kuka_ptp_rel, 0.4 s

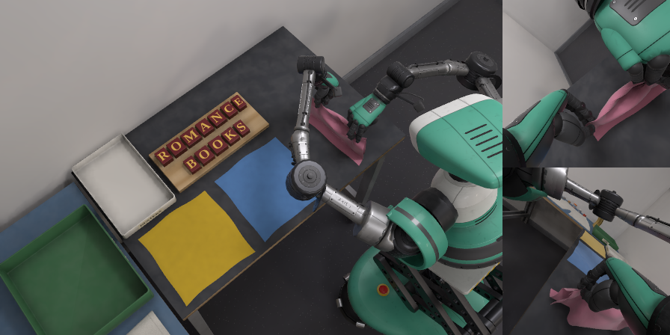R joints 90 38 -57 121 98 -63 -13, 428 54 93, 0 28 -96, 1 96 28, 0, tips 14 42 121, 25 50 126, 6 54 122, -10 43 56, -22 42 51. L joints 125 26 -90 75 115 -84 -41, 589 53 93, 0 29 -96, 2 96 29, 0, tips 16 -34 124, 24 -47 124, 7 -46 125, -10 -43 56, -22 -42 51. Torso joints 89. Base. Camera -4 769 1520, 36 -26 -90, -64 -76 -4

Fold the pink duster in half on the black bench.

R: PTP_REL {A1 -9.02, A2 7.29, A3 2.99, A4 3.52, A5 2.75, A6 5.73, A7 -8.43}
L: PTP_REL {A1 -0.94, A2 -5.67, A3 -2.17, A4 -2.30, A5 -3.22, A6 -0.06, A7 2.53}
